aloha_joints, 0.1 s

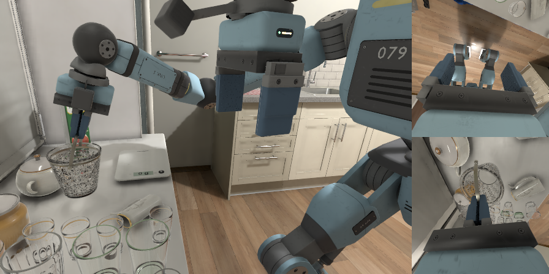R joints 58 27 -45 83 -135 98 -53, 739 -254 916, 29 -1 -96, -96 5 -29, 3. L joints 89 20 -83 104 91 -97 84, 511 18 1011, 0 0 -100, 0 -100 0, 94. Torso joints 224. Camera 663 260 1078, -35 -87 -34, -93 36 4
[1.558, 0.353, -1.448, 1.823, 1.590, -1.688, 1.470, 1.00, 1.004, 0.478, -0.782, 1.446, -2.360, 1.711, -0.918, 0.03, 0.224]

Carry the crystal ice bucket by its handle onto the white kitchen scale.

[1.559, 0.353, -1.448, 1.825, 1.589, -1.688, 1.472, 1.00, 0.998, 0.493, -0.777, 1.470, -2.356, 1.717, -0.914, 0.00, 0.224]
